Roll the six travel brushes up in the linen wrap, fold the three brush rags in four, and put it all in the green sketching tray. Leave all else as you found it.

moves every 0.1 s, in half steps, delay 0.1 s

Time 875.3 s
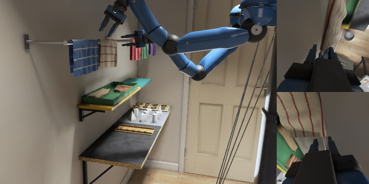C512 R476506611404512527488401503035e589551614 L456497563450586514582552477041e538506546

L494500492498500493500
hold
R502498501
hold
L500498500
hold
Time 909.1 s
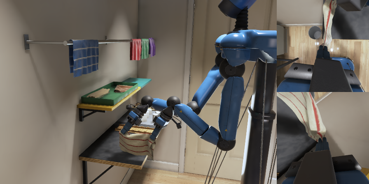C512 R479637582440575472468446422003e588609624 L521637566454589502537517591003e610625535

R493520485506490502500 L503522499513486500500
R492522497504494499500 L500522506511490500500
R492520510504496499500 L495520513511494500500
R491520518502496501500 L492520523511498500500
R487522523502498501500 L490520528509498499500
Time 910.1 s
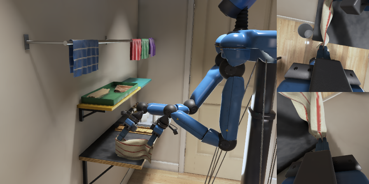C512 R473649588442577472477452416003e584607625 L517649576455588514527499596003e611625535

R493518531504500499500 L494518530504500499500
R495518532 L493518531504500499500
R495518532 L495518532504500499500
R494520534503500499500 L497520533504500499500
R497520533 L497520531504500499500
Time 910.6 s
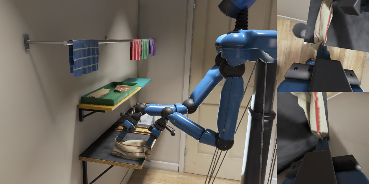C512 R471655597442578474476454414003e583607628 L516655585456588517527495596003e608625536

R497522533 L497522533504500499500
R499526533503500499500 L497524533505500498500
R501528534 L500526536505500498500
R500528536 L502528537504500499500
R502528537501500498500 L502528535504500499500
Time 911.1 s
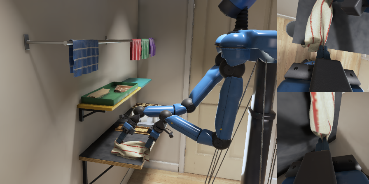C512 R470662607443579475476456414003e582607632 L515662594457588521526490596003e605625538

R506528538 L506528538504500499500
R509526541501498498500 L509528541504500499500
R511528546 L512528545
R511524542501500498500 L511524542503502499500
R509520535499500497500 L509518535
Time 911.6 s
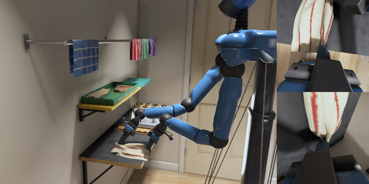C512 R472670618445580475476456413003e583607637 L517670606458588523527487596003e603625541

R506512519 L506510519
hold
hold
hold
hold
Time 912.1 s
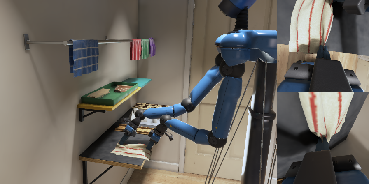C512 R473672622446580474476456414003e583608639 L518672609458588524527486595003e602624542

hold
R498498499
hold
hold
hold
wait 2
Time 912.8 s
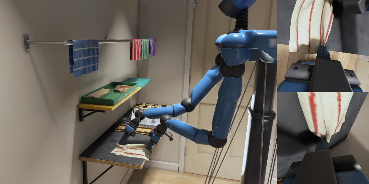C512 R473672622446580474476456414003e583607639 L518672609458588524527486595003e602624542

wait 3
R498490489 L500488489
R497478478501500503500 L498478476497498501500
R496470469501502504500 L497472467
R496468464 L496466463497500501500
R493462459501502504500 L495462460495500502500
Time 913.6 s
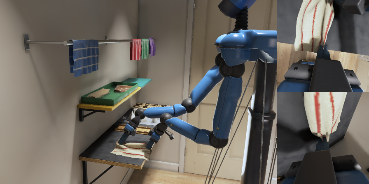C512 R472668617444579475476456414003e584608637 L517668605458588523526488596003e603625540

R493462459 L496464458495500502500
R498464459499500502500 L496466458496500501500
R497466461499500504500 L497466461496500501500
R498470463 L498468463496500501500
R500470464499502502500 L500470464496500501500
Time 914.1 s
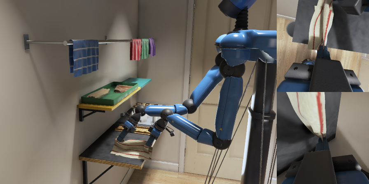C512 R471658606442577475476455414003e584608632 L516658593457588520527492596003e606625538

R502468465497502501500 L502472465496500501500
R504470465497500501500 L504472465496498501500
R505470463497500501500 L506470466495498502500
R505472463497500501500 L504472465
R505474463497500501500 L504474465497500501500
